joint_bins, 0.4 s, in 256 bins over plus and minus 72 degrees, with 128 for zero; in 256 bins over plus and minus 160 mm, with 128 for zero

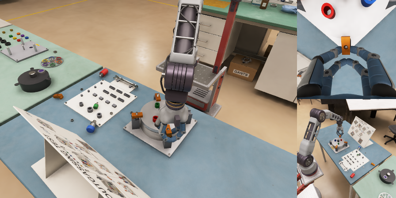R joints -25 38 87 -1 56 -110, 842 261 97, 0 -1 -100, -71 70 -1, 14, tips 18 -16 146, 18 14 146, -18 5 145, -18 -5 145. Torso joints 421. Base. Camera 1277 475 665, -62 -45 -64, -60 80 2

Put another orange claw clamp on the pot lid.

128 130 129 128 126 128 1 128 128 128 128 128 128 128 128 128 128 128 128 128 128 128 128
